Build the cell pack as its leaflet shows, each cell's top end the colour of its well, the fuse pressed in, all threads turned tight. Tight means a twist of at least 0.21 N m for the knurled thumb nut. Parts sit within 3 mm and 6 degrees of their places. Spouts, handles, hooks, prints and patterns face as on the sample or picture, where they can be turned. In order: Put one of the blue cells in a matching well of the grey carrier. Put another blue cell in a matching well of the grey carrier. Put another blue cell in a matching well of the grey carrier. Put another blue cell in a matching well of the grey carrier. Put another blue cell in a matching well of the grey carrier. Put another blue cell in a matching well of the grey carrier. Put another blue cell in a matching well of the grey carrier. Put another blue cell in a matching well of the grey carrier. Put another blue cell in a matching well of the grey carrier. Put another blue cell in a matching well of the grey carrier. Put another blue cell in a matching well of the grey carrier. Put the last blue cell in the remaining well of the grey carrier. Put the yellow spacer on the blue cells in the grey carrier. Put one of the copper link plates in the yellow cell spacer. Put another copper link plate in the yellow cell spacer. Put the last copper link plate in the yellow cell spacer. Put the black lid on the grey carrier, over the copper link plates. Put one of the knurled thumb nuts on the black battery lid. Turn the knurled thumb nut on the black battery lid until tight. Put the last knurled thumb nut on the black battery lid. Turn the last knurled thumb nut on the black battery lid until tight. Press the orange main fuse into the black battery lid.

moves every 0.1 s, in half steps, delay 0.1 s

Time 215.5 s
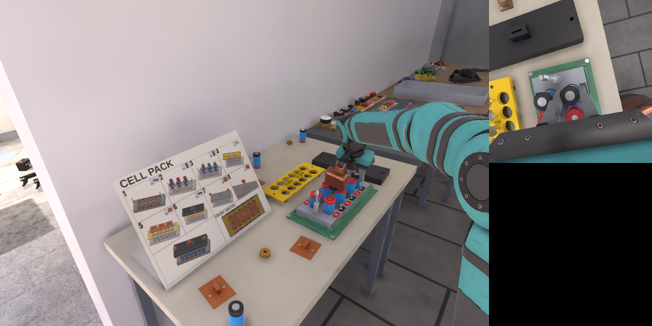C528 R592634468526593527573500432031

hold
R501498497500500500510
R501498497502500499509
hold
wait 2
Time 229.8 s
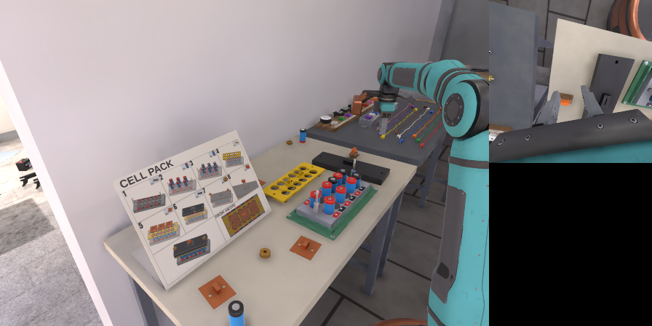C528 R635616528501600500471500404040

R413508576500460500500
R400508587500454500500
R396508591500452500500
R394508592501452502500
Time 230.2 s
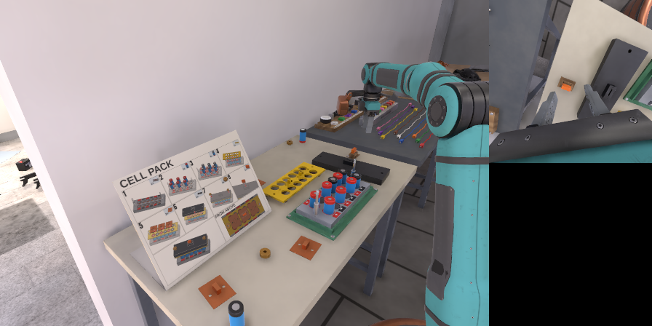C528 R623617540501600499491499400052

R394508592501452502500
R394508592501452502500
R395508594502450499500
R392508593500450500500
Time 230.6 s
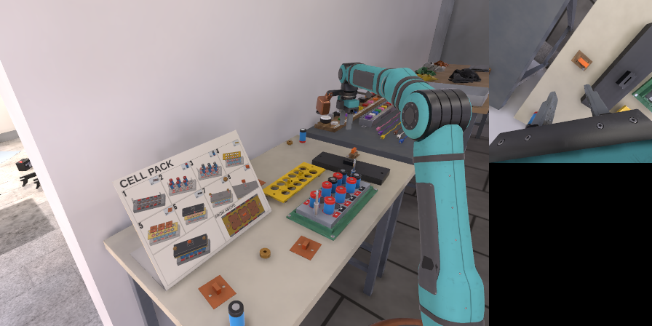C528 R603619558501600499523499403052

R394508592500452500500
R394510592501452502500
R396514591501452502500
R397520591501452502500
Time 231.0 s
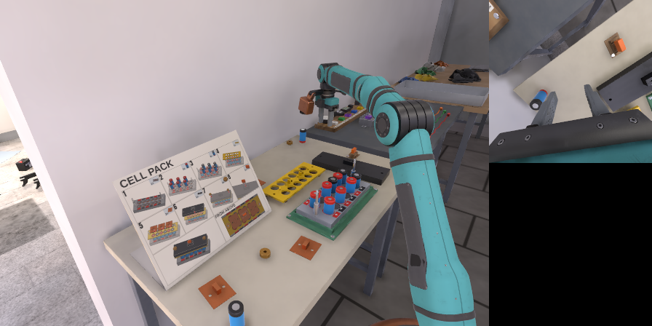C528 R585621575501600499550499413052

R403524583500454500500
R425528566502464499500
R448528543503474501500
R477516520503486501500
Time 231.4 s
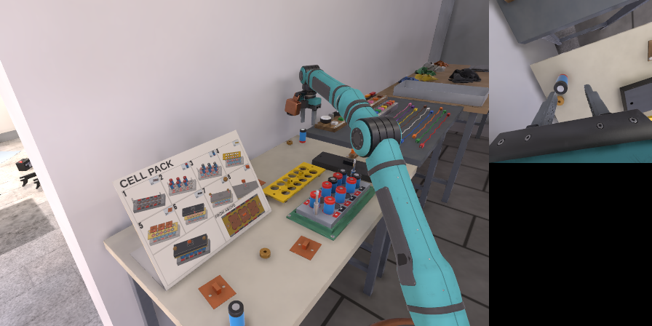C528 R569626589501600500570499429052

hold
R497500499500498500500
hold
hold
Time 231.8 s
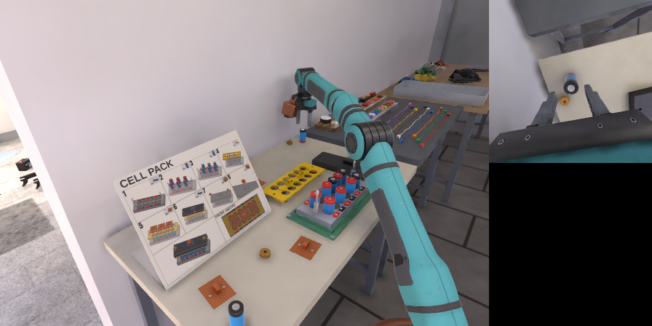C528 R567628591501600500573500432052

hold
hold
R503496496
hold
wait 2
